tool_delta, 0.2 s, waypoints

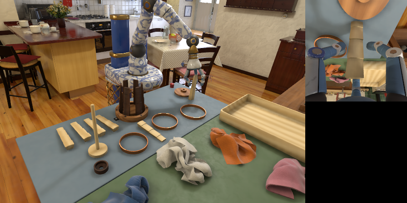R 284 478 1112, 15 96 -23, 98 -11 18, 61, tips 0 -34 147, 30 17 147, -41 24 147. Base. Camera 598, 2 49 87, 100 -4 0

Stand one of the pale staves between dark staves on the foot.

R506497506507514503501t500499500i500500499m500500500 B500500500
